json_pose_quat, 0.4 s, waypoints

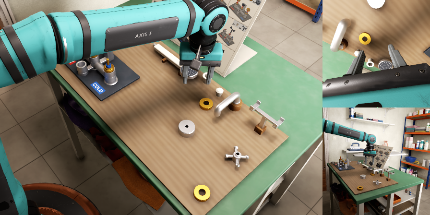R 685 -56 117, 0 1 -100, -77 63 0, 58. Camera 198 -506 790, 39 49 -78, 79 -61 1
{"arm": {"position": [0.685, -0.056, 0.117], "rotation": [0.000, -0.428, 0.904, 0.003], "gripper": 0.058}}

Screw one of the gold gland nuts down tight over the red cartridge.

{"arm": {"position": [0.709, -0.090, 0.054], "rotation": [0.001, -0.454, 0.891, -0.001]}}
